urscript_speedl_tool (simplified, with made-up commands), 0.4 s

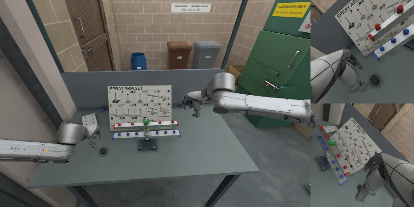R 174 430 495, -1 100 1, -53 -1 85, 29, tips 15 19 122, 17 81 123, 7 47 80, -11 43 71. L -311 580 425, 0 100 -1, 7 -1 -100, 29, tips 14 -20 134, 16 -82 136, 7 -47 80, -11 -43 71. Base. Head -4 37. Camera 672, 0 60 80, 100 0 0

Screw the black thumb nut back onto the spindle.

right: speedl(in_tool([0.001, -0.001, -0.001, 0.00, 0.00, 0.00]), a=5)
right: rq_move(183)
right: set_thumb([0.000, 0.000, 0.000])
right: set_index([0.000, 0.000, 0.000])
right: set_middle([0.000, 0.000, 0.000])
right: set_ring([0.000, 0.000, 0.000])
left: speedl(in_tool([-0.005, -0.001, 0.073, 0.00, 0.00, 0.00]), a=5)
left: rq_move(185)
left: set_thumb([0.000, 0.000, 0.000])
left: set_index([0.000, 0.000, 0.000])
left: set_middle([0.000, 0.000, 0.000])
left: set_ring([0.000, 0.000, 0.000])
set_base([0.000, 0.000, 0.000])
set_head([0.00, 0.00])
